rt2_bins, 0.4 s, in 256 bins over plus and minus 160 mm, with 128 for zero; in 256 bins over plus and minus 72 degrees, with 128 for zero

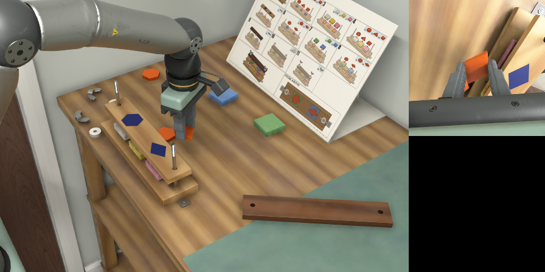R 542 15 913, 0 0 -100, -87 -49 0, 30. Camera 90 -766 1662, 41 64 -65, 84 -54 0

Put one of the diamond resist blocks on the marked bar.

0 79 124 140 127 128 135 255
